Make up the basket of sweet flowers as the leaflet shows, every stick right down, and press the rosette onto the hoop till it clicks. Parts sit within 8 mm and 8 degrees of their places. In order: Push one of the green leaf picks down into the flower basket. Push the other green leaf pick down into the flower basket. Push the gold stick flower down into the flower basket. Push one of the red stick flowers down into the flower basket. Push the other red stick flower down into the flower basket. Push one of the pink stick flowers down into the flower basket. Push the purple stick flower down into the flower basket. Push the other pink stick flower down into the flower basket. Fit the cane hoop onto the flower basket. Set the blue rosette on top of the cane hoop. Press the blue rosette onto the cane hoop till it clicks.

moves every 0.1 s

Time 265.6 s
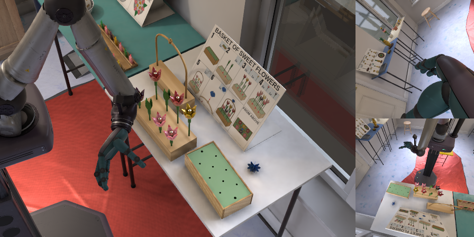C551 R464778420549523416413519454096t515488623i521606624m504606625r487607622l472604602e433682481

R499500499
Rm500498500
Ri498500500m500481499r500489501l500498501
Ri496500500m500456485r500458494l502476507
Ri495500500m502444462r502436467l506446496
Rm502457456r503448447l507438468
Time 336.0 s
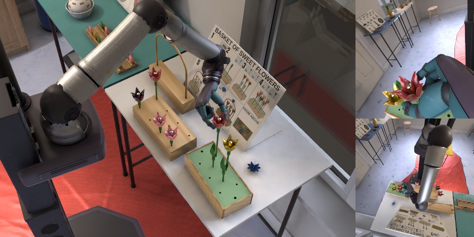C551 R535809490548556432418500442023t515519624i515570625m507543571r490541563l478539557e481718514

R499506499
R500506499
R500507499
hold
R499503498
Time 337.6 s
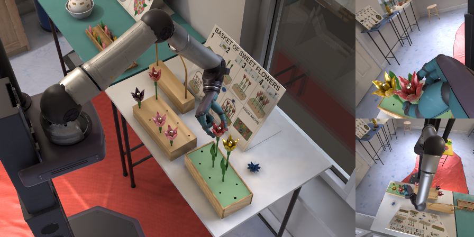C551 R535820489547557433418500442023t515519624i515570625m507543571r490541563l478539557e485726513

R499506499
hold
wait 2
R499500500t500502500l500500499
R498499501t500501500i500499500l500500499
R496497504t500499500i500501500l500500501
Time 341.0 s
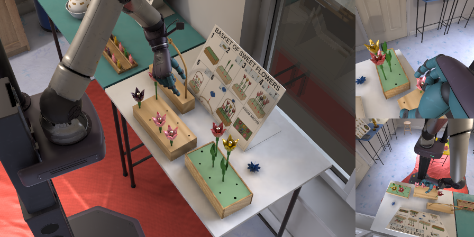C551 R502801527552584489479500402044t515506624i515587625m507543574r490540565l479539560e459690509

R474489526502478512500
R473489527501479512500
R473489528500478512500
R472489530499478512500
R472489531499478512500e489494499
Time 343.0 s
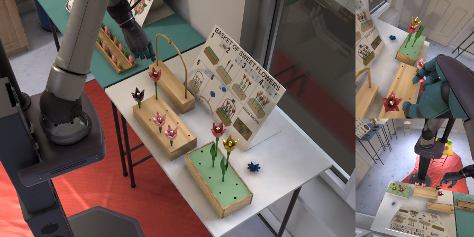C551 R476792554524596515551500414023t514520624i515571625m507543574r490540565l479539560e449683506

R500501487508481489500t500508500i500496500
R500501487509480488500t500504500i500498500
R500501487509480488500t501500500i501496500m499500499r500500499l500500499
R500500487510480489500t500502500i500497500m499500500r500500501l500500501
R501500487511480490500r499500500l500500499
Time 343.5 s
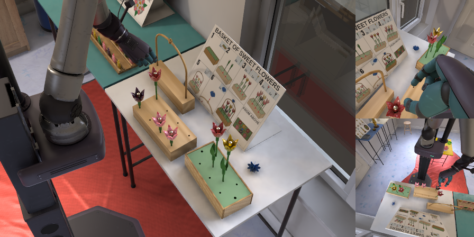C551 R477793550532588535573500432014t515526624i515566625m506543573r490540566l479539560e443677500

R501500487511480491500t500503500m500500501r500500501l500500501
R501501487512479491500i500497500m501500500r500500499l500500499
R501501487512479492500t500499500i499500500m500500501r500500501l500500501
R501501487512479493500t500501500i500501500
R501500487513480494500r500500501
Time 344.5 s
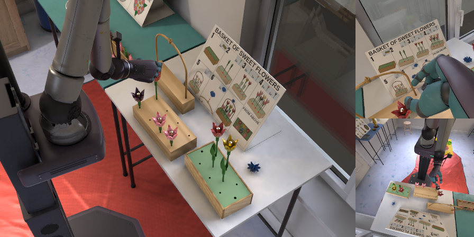C551 R479793542515563576598499482011t515528624i515566625m506543575r490540566l478539559e448676496

R500500491509488499500
R499500493506492499500
R499499496504495500500
R499499497
hold
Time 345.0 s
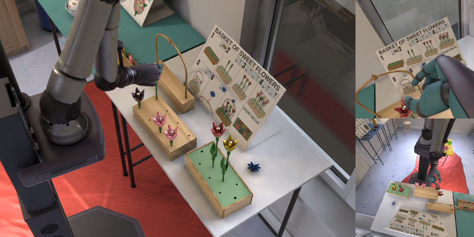C551 R478792540507557582600500491011t515528624i515566625m506543575r490540566l478539559e455679495

hold
hold
R500505500
R500514501
R500529504
R501543507
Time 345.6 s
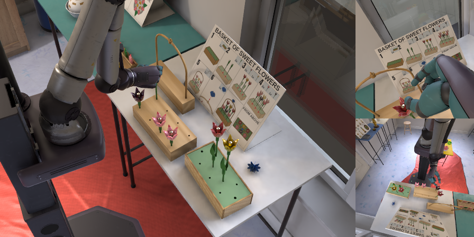C551 R479796541507557582600500491011t515528624i515566625m506543575r490540566l478539559e459683500

R501555509
R501562511e532574550
R500562512
R500559513
R500550515
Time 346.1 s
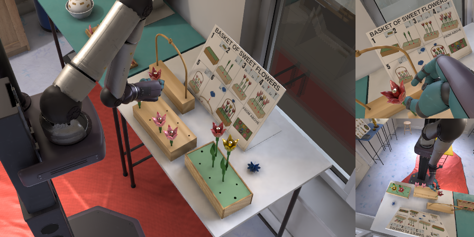C551 R479820546507557582600500491011t515528624i515566625m506543575r490540566l478539559e472711518

R501541517
R501528520
R501518521t500505500i500495500
R502509519
R502504514i500495500
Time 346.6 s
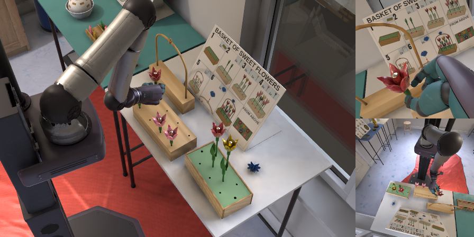C551 R480833554507557582600500491007t515531624i515563625m506543575r490540566l478539559e473723524

Rt500504500i501495500
Rt500504500i501495500
Rt500504500i501495500
Rt500501500i500499500
Rt500502499i500497499m500500498r500500498l501500499
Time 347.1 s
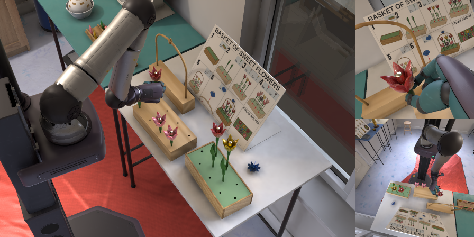C551 R480833557507557582600500491002t515534625i516558626m506543575r490540566l478539559e472723524

hold
Rt500505499i500496499m500500497r500500497l501500498
Rr500501498
R499495499m500500498
R499489499
R500479499
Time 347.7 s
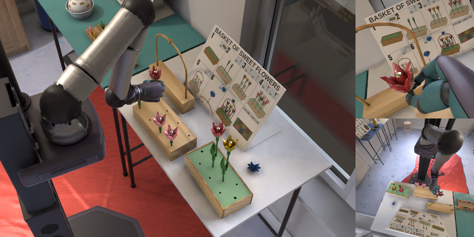C551 R480831557507557582600500491001t514535625i516558626m506544571r490541563l479539557e472722524

R500469498
R500461498e488457485
R501457498
R507458493
R517462485
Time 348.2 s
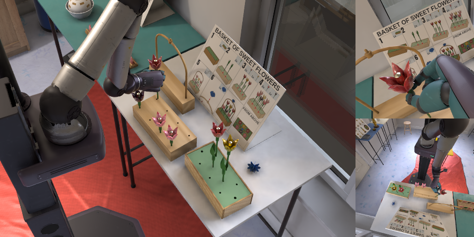C551 R481817556507557582600500491001t514535625i516558626m506544571r490541563l479539557e468705517

R530467474500499499500
R541469466
R548472460500498500500
R551474456500498500500
R552477453500497500500
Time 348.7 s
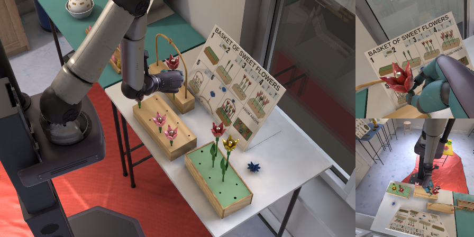C551 R499804542505557582600500493001t514535625i516558626m506544571r490541563l479539557e471691499

R553481452500497500500
R553486450500497500500e511489456
R553492449500497500500
R552496448499497500500
R551499447499497500500
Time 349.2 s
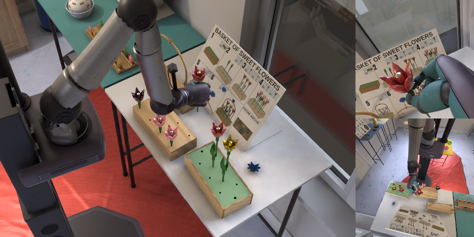C551 R519800524502557582600500497001t514535625i516558626m506544571r490541563l479539557e476687480

R550500447500497500500
R549500446500497500500
R549500445500497500500e518513471
R548499445500497500500e517515474
R546499444500497500500
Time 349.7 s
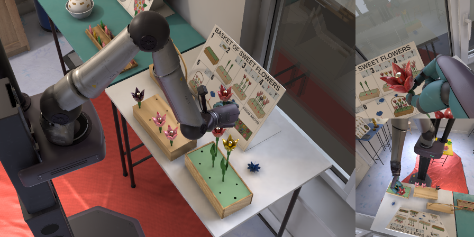C551 R542800501498557582600500502001t514535625i516558626m506544571r490541563l479539557e484691467

R544500442500497499500
R539504439499497499500
R532508437499497500500
R521515436
R508522436500498500500t502504499r500500499l500501499
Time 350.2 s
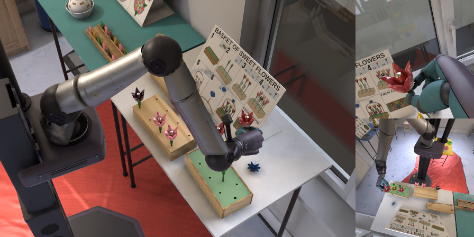C551 R557803475495558582600500506001t515535625i516558626m506544571r490541563l479539557e492700455

R497527442
R489529452500498499500
R487526465
R489520479500499500500
R493513489
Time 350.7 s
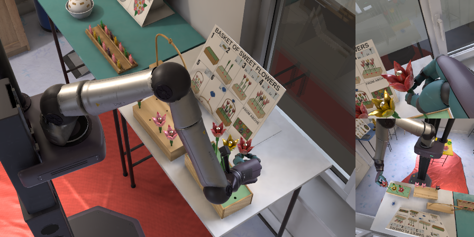C551 R554814459493557582600500509001t516535625i516558626m506544571r490541562l479540556e497711444

R496507496
R498504498
hold
hold
hold
Rt500504499
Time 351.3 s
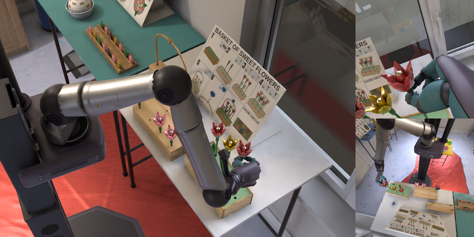C551 R553815458493558582600500509001t516535625i516558626m506544571r490541562l479540556e497713443

hold
R498499501
R498498502
hold
hold
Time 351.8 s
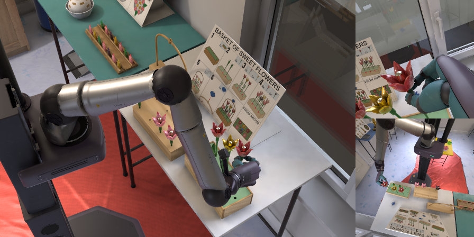C551 R553815458493558581600500508001t515535625i516558626m506544571r490541562l479540556e497713443

hold
hold
R500503501
R501507501
R502508501
R502507501
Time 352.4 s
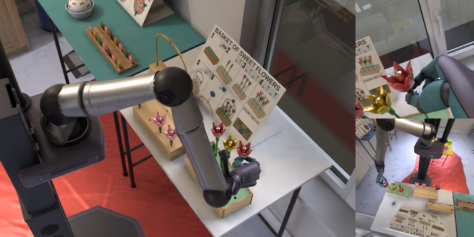C551 R554817459493558581600500508001t515535625i516558626m506544571r490541562l479540556e498714443

R501505501
R499504501
R499504501
R499505500
R499504500t499504499i501496499
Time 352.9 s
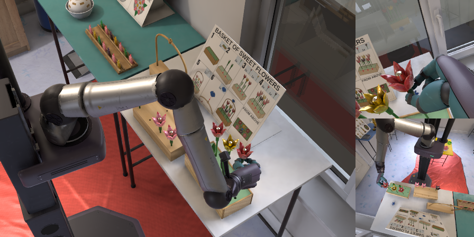C551 R554819459493558581600500508001t515535625i516558626m506544571r490541562l479540556e499716443

hold
hold
hold
R498504499501500499500
R496508498502500498500
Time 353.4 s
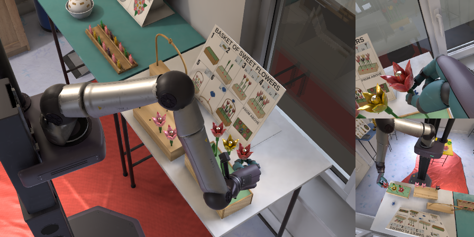C551 R554820459493557582600500508001t515535625i516558626m506544571r490541562l479540556e499717442

R496514496503500498500
R496517496503500497500
R497519497
R497519499
R498516500
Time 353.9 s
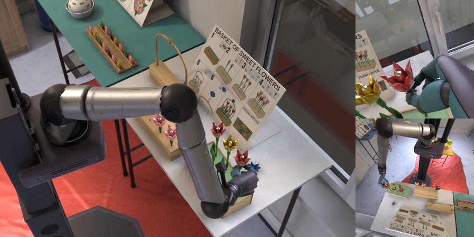C551 R553828458495555584600497509001t515535625i516558626m506544571r490541562l479540556e501724439

R498511500
R499506500
R499502500
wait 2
R499500500t500502499i500498499
R499500498t501500500i499500500
